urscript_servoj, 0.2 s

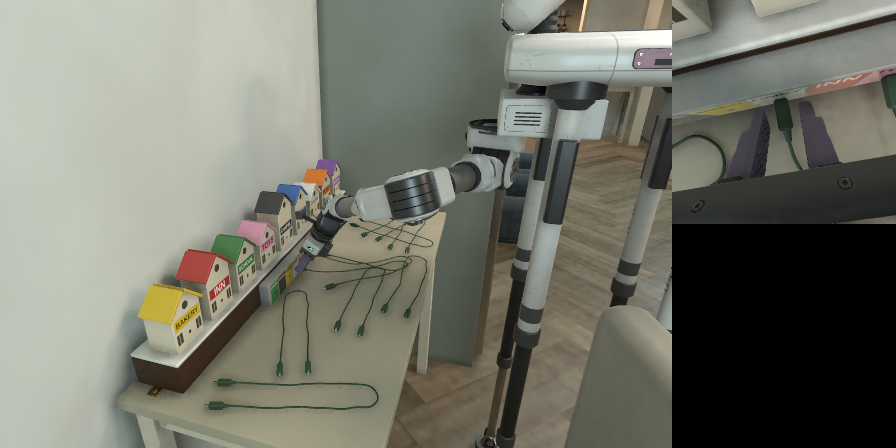R joints -72 96 112 122 -53 -52 -67, 732 100 39, 51 1 -86, 1 -100 0, 28. Torso joints 667. Base. Camera 257 1086 642, 32 -86 -40, -94 -34 -3
servoj([-1.2589, 1.6733, 1.9619, 2.1364, -0.9193, -0.9065, -1.1620])
rq_move(191)
set_torso([0.667])
set_base([0.000, 0.000, 0.0000])

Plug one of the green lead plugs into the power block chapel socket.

servoj([-1.3126, 1.7009, 1.9271, 2.2115, -0.9323, -0.9467, -1.2033])
set_base([0.000, 0.000, 0.0001])
